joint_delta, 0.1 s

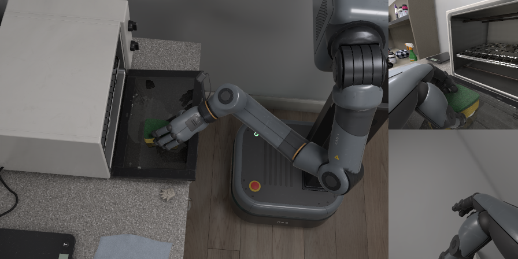R joints 13 16 -11 143 7 -53 80, 533 -111 1386, 58 80 -14, 77 -48 43, 96, tips 17 -13 122, 29 106 124, 6 107 125, -18 107 121. L joints -10 34 -38 113 -40 -67 125, 504 228 943, 59 -15 -79, -50 -84 -21, 44, tips 17 -17 124, 26 -75 124, 6 -79 125, -15 -72 121. Torso joints 785. Camera 419 884 2312, 0 -44 -90, -100 -8 4

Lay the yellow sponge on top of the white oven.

R500500500500501500500500 L511483485493491486498486t500496500i500500499m500504499r500502499
